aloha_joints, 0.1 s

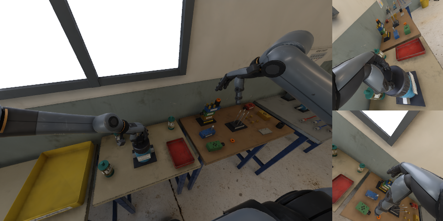R joints -16 82 45 129 84 -85 30, 451 -406 429, 0 0 -100, 100 0 0, 96, tips 17 -13 122, 29 106 123, 6 107 125, -18 107 121. L joints 104 52 -126 101 -38 12 139, 514 4 179, 0 0 -100, -42 91 0, 35, tips 16 -21 124, 26 -72 125, 6 -72 125, -14 -65 121. Torso joints 744. Base. Camera 133 -25 688, 73 -22 -65, -29 -96 0
[1.813, 0.913, -2.191, 1.760, -0.672, 0.217, 2.417, 0.36, 0.016, -0.021, 0.124, 0.026, -0.072, 0.125, 0.006, -0.072, 0.125, -0.014, -0.065, 0.121, -0.282, 1.423, 0.780, 2.259, 1.463, -1.489, 0.518, 1.00, 0.017, -0.013, 0.122, 0.029, 0.106, 0.123, 0.006, 0.107, 0.125, -0.018, 0.107, 0.121, 0.744, 0.000, 0.000, 0.000]

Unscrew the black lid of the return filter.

[1.713, 0.940, -2.074, 1.707, -0.640, 0.354, 2.202, 0.38, 0.016, -0.020, 0.124, 0.026, -0.074, 0.125, 0.006, -0.074, 0.125, -0.014, -0.068, 0.121, -0.278, 1.429, 0.781, 2.253, 1.469, -1.491, 0.518, 1.00, 0.017, -0.013, 0.122, 0.029, 0.106, 0.124, 0.006, 0.107, 0.125, -0.018, 0.107, 0.121, 0.741, 0.000, 0.000, 0.000]
